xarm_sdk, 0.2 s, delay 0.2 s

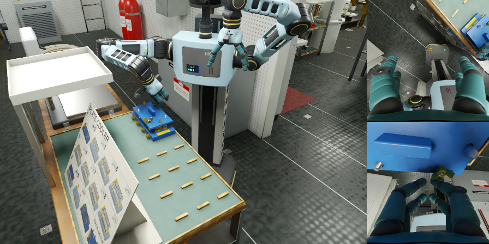R 333 -124 110, -38 25 -89, -55 -83 1, 6, tips 18 -10 131, 19 13 132, -19 10 131, -19 -10 131. L 372 177 341, 0 0 -100, 0 -100 0, 112, tips 19 66 131, 19 -66 131, -19 -66 131, -19 66 131. Base. Camera 1299 331 710, -78 -28 -56, -33 94 -2
right.set_servo_cartesian([332.7, -123.7, 109.7, 179.4, 27.1, -33.8])
right.set_gripper_position(49)
right.move_thumb(17.9, -10.0, 131.4)
right.move_index(18.6, 12.7, 132.2)
right.move_middle(-18.6, 9.6, 130.8)
right.move_ring(-18.6, -9.7, 130.6)
left.set_servo_cartesian([372.5, 176.7, 340.6, 180.0, 0.1, 0.0])
left.set_gripper_position(850)
left.move_thumb(18.6, 66.1, 131.0)
left.move_index(18.6, -66.1, 131.0)
left.move_middle(-18.6, -66.1, 131.0)
left.move_ring(-18.6, 66.1, 131.0)
base.move(0.0, 0.0, 0.0)

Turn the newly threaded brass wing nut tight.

right.set_servo_cartesian([350.9, -156.6, 108.9, 179.9, 26.9, -33.7])
right.set_gripper_position(8)
right.move_thumb(18.7, -10.3, 131.5)
right.move_index(18.6, 7.4, 130.2)
right.move_middle(-18.6, 9.9, 130.9)
right.move_ring(-18.6, -10.0, 130.8)
left.set_servo_cartesian([372.0, 176.7, 340.7, 180.0, 0.1, 0.0])
base.move(0.1, 0.0, 0.0)
